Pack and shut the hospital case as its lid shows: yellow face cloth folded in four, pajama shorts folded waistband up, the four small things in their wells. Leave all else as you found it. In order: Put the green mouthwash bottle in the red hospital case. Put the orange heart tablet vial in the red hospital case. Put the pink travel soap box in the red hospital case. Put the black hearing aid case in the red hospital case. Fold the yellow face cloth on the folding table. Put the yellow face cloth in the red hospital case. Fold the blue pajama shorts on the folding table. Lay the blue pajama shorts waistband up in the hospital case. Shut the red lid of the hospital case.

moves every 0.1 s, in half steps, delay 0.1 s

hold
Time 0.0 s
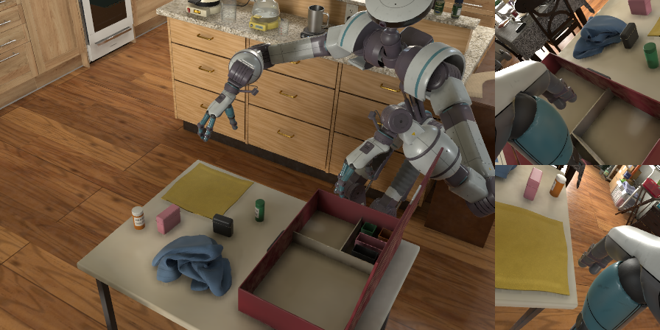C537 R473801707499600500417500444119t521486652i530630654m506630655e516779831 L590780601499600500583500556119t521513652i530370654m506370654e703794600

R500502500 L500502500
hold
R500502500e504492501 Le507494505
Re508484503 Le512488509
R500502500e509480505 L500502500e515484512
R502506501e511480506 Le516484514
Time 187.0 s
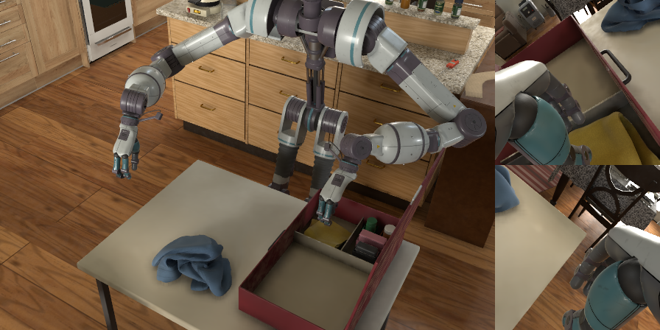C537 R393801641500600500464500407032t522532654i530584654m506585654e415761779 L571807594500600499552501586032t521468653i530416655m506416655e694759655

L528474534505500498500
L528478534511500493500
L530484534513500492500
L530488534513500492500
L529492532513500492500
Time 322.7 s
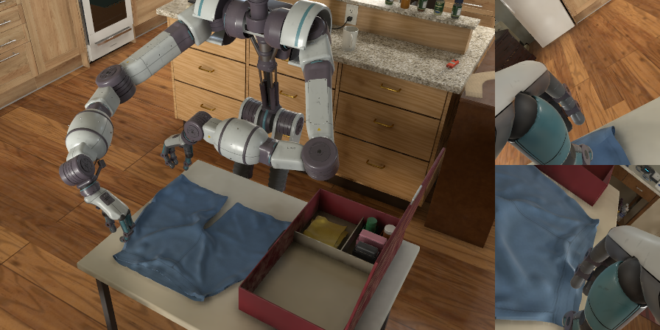C537 R395815574500600500585500447034t521531653i530586654m506586655e379744693 L435814666501600500586500450030t522468654i530417654m506417654e559758602

R501552498 L492558504
R501556498e519518490 L495560502e500520513
R500556500e515516493 L499558504
R500546500 L500546500499500502500
R502534501 L500534500
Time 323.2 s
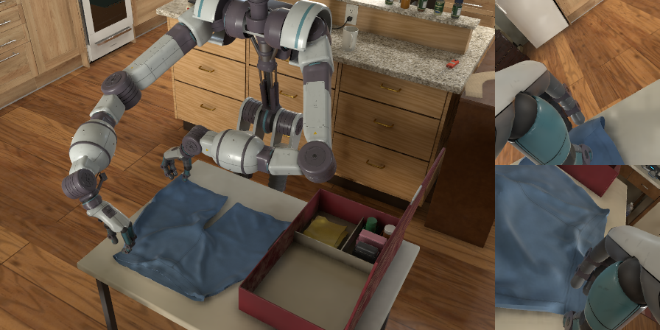C537 R395829574500600500586500448034t521531653i530586654m506586655e385749691 L433829667500600500586500448030t522468654i530417654m506417654e558764605

R500518500 L501518498
L502508501
hold
L500500500
hold
hold
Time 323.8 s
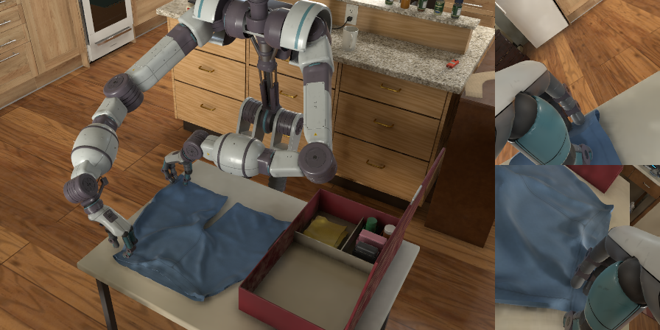C537 R395831574500600500586500448034t521531653i530586654m506586655e386750690 L434831667500600500586500448030t522468654i530417654m506417654e558765606

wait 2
R500502500 L500502500
R500506500 L500506500
R500508500 L500508500
R500508500 L500506500
R500506500 L500506500
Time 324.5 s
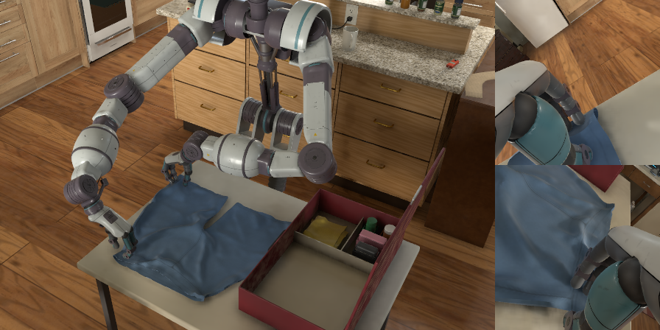C537 R395833574500600500585500448034t521531653i530586654m506586655e386750690 L434832667500600500586500448030t522468654i530417654m506417654e558765606

R500508500 L500506500
R500508500 L500506500
R500508500 L500506500
R500508500 L500508500
R500508500 L500508500t500499500
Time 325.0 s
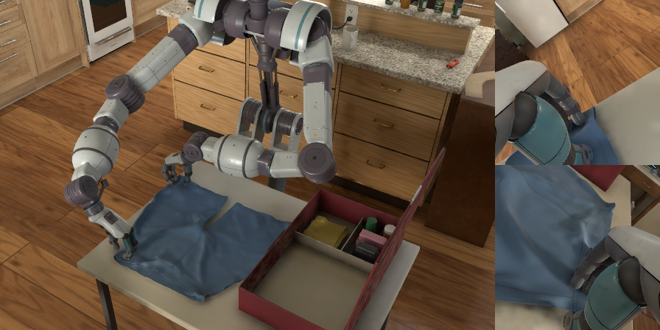C537 R395833574500600500586500448034t521531653i530585654m506585654e387751690 L434833667500600500586500448030t521468654i530417654m506417654e558766607

Rm499501500
Ri500500501 L501508498i500500501
hold
Ri500501501 Lm500499501
Rm500502501
Rt500501500i500499500m500500501 Lt500497500i500503500m500501501
Rt500504500i500495500m500497501 Lt500494500i500506500m500504500
Rm500496501 L501506498t500494500i500506500m500505500
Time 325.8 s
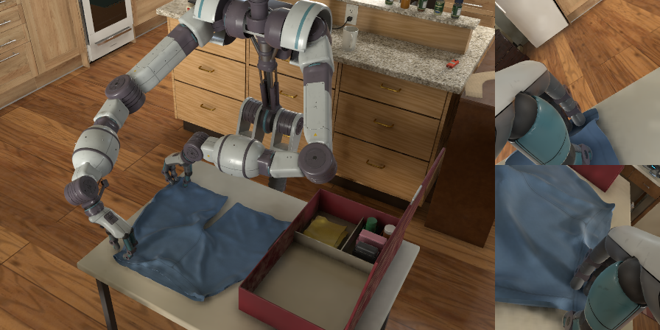C537 R395833574501600500585499448030t521532653i530583655m505583654e387751689 L434833667500600500586500448026t521466654i530420655m506419655e558766607

Rt500504500i500495500m500496500 Lt500494500i500507500m500505500
R496506501t500504500i500494500m500495500 Lt501494500i500507500m500505500
Rm500495500 L499504497t501494500i500507500m500505500
Rt500503500i500494499m500496500 Lt501493499i500507499m500505500
Rt500504500i500494499m500496500 L498506499t500493499i500507499m500505500
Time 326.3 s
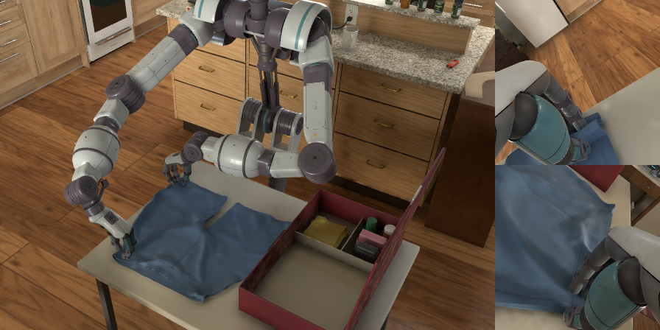C537 R395833574501600500586499448017t522538653i530575655m506576654e387751689 L434833667500600500586500448010t521459654i530430655m506427655e558766607

Ri500495500m500496500 Lt500493499i500507499m500505500
Rt500504500i500496500m500496500 Lt500499500i500506500m500505500
R497508503t500504500i500495500m500496500 L501506498i500506499m500506499
Rt500504500i500495500m500496500 Lm500506500
Rt499505500i500495500m500496500 Li500504499m500506500
